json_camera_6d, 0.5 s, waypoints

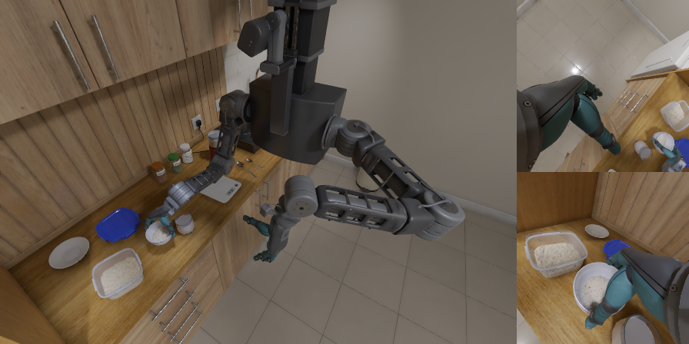R -407 250 981, -6 90 42, -98 -14 17, 96, tips 14 -15 122, 22 107 124, 3 98 126, -12 93 122. L -16 187 671, -67 15 73, -28 -96 -6, 96, tips 15 12 123, 21 -106 124, 4 -106 125, -13 -107 122. Base. Camera 1857, 0 -75 -66
{"right": {"position": [-0.407, 0.250, 0.981], "rotation": [-0.211, 0.403, -0.890, -0.976, -0.143, 0.167], "gripper": 0.096, "thumb": [0.014, -0.015, 0.122], "index": [0.022, 0.107, 0.124], "middle": [0.003, 0.098, 0.126], "ring": [-0.012, 0.093, 0.122]}, "left": {"position": [-0.016, 0.187, 0.671], "rotation": [-0.692, 0.245, -0.680, -0.282, -0.958, -0.058], "gripper": 0.096, "thumb": [0.015, 0.012, 0.123], "index": [0.021, -0.106, 0.124], "middle": [0.004, -0.106, 0.125], "ring": [-0.013, -0.107, 0.122]}, "base": [0.000, 0.000, 0.000]}

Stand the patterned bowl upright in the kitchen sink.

{"right": {"position": [-0.444, 0.241, 0.937], "rotation": [0.039, 0.471, -0.881, -0.999, -0.009, -0.049], "gripper": 0.087, "thumb": [0.012, 0.003, 0.125], "index": [0.020, 0.085, 0.129], "middle": [0.004, 0.077, 0.123], "ring": [-0.012, 0.091, 0.122]}, "left": {"position": [-0.017, 0.187, 0.671], "rotation": [-0.692, 0.245, -0.679, -0.282, -0.958, -0.058], "gripper": 0.096, "thumb": [0.015, 0.012, 0.123], "index": [0.021, -0.106, 0.124], "middle": [0.004, -0.106, 0.125], "ring": [-0.013, -0.107, 0.122]}, "base": [0.000, 0.000, 0.000]}
